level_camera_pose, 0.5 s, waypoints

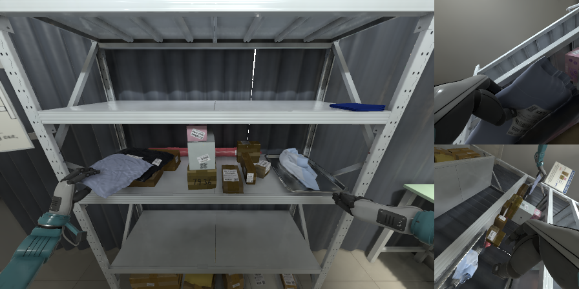R 399 312 347, 25 26 93, -97 0 26, 32, tips 15 14 125, 15 79 125, 7 43 74. L -431 289 438, 22 -8 97, 2 100 8, 4, tips 18 -36 124, 21 -55 125, 4 -55 125. Base. Head 0 22. Camera 424, 0 37 93, 100 0 0
R600578337525526593403500526032t500500500i500500500m500500500 L392572360522492597502600508004t500500500i500500500m500500500 B500500500 E500500

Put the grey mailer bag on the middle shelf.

L393558332506453588502588547000t497497499i500503499m500502500
